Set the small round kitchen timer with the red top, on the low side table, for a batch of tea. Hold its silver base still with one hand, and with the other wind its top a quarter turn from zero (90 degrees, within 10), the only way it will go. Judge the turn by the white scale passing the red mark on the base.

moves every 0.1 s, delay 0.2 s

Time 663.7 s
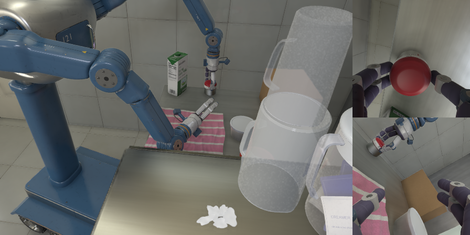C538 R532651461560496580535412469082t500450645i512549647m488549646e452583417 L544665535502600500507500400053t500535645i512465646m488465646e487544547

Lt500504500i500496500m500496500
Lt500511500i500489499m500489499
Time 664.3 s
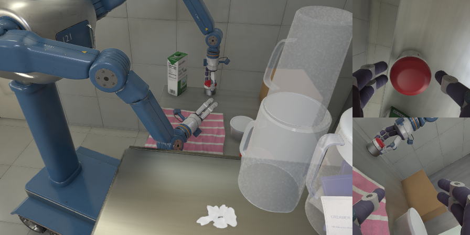C538 R532651461560496580535412469082t500450645i512549647m488549646e452583417 L544665535502600500507500400078t500548645i512453647m488453647e487544547

hold
L497495503
L497490503
L496482502
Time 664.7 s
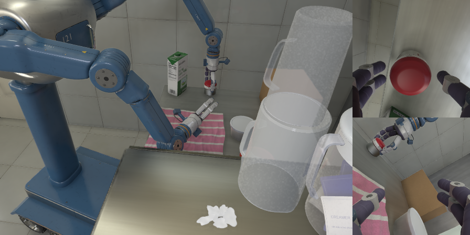C538 R532651461560496580535412469082t500450645i512549647m488549646e452583417 L544665535502600500507500400080t500549645i512452647m488452647e487544547

L496475502
L496468503
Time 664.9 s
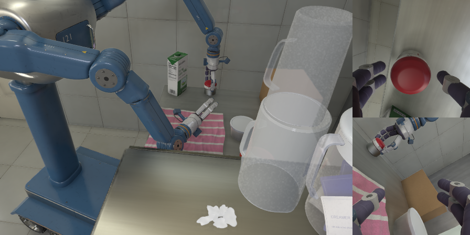C538 R532651461560496580535412469082t500450645i512549647m488549646e452583417 L544664535501600500507500400080t500549645i512452647m488452647e487543547

L496461504
L496460503
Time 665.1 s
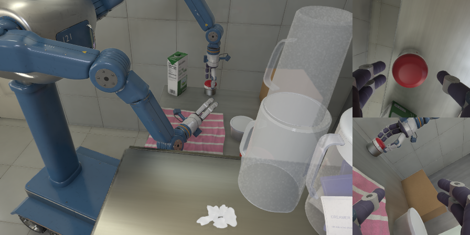C538 R532651461560496580535412469082t500450645i512549647m488549646e452583417 L544659534502600500507500400080t500549645i512452647m488452647e485540549

L495465503
L496472503
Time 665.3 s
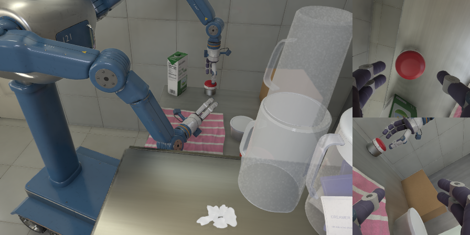C538 R532651461560496580535412469082t500450645i512549647m488549646e452583417 L544652534502600500507500400080t500549645i512452647m488452647e482536552

L496479503
L496487503
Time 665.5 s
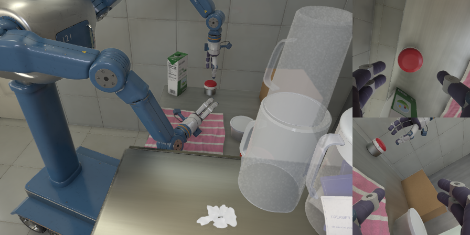C538 R532651461560496580535412469082t500450645i512549647m488549646e452583417 L544645534502600500507500400080t500549645i512452647m488452647e479533554

hold
hold
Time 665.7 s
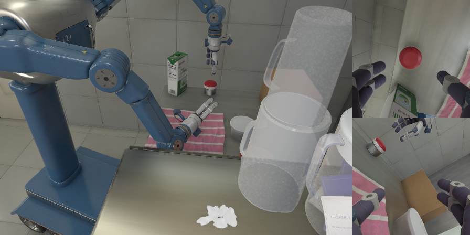C538 R532651461560496580535412469082t500450645i512549647m488549646e452583417 L544641534502600500507500400080t500549645i512452647m488452647e478531555

hold
L497498503
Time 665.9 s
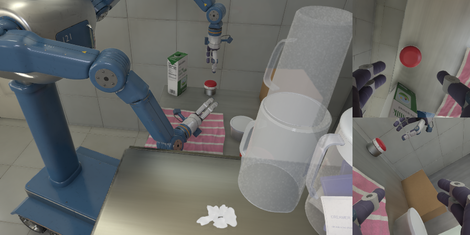C538 R532651461560496580535412469082t500450645i512549647m488549646e452583417 L544639534502600500507500400080t500549645i512452647m488452647e477530555

hold
hold
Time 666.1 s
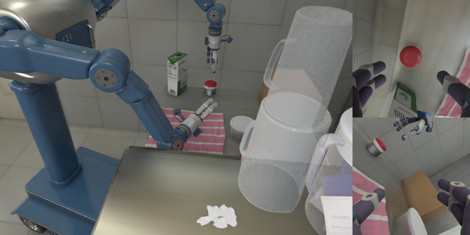C538 R532651461560496580535412469082t500450645i512549647m488549646e452583417 L544639534502600501507500400080t500549645i512452647m488452647e477530555

hold
hold
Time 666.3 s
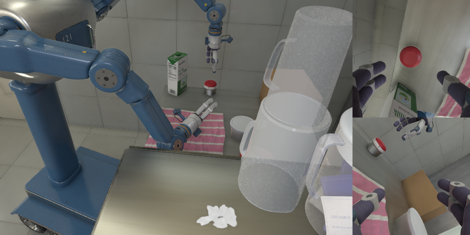C538 R532651461560496580535412469082t500450645i512549647m488549646e452583417 L544639534502600501507500400080t500549645i512452647m488452647e477530555

hold
hold
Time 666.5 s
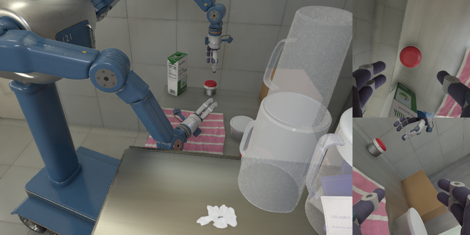C538 R532651461560496580535412469082t500450645i512549647m488549646e452583417 L544639534502600501507500400080t500549645i512452647m488452647e477530555

hold
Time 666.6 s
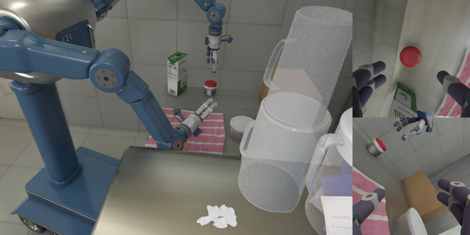C538 R532651461560496580535412469082t500450645i512549647m488549646e452583417 L544639534502600501507500400080t500549645i512452647m488452647e477530555

hold
hold
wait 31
done
